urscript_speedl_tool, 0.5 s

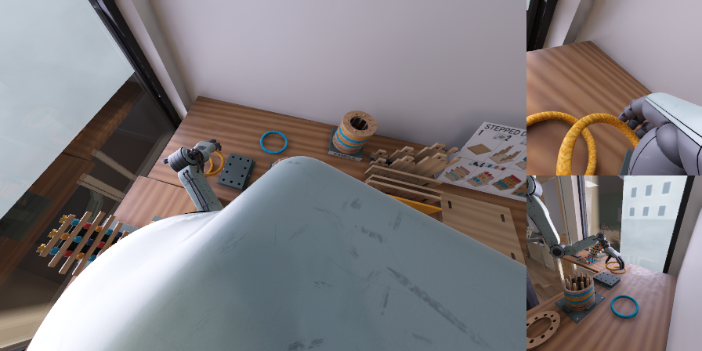R -265 770 450, 1 100 2, 21 -2 98, 115, tips 20 -31 137, 28 137 142, 5 137 142, -16 133 142. Base. Head -57 64. Camera 1672, 0 90 44, 100 0 0

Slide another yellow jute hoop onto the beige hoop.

speedl(in_tool([-0.221, 0.002, -0.091, 0.00, -0.04, 0.02]), a=5)
rq_move(0)
set_thumb([0.000, 0.003, 0.001])
set_index([0.000, 0.000, 0.000])
set_middle([0.000, -0.003, 0.003])
set_ring([0.000, 0.000, 0.000])
set_base([0.000, 0.000, 0.000])
set_head([0.00, 0.00])
